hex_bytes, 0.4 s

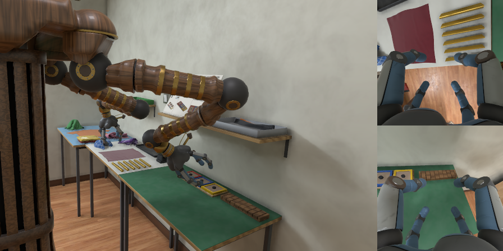R 76 417 1125, 78 58 24, -7 46 -89, 99, tips 0 -59 179, 59 0 179, 0 59 178, -59 0 179. L -517 432 1758, 12 94 32, 94 0 -34, 99, tips 0 60 179, 59 0 179, 0 -59 179, -59 0 179. Base. Camera 627, 1 17 98, 100 -5 0

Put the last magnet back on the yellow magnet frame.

done
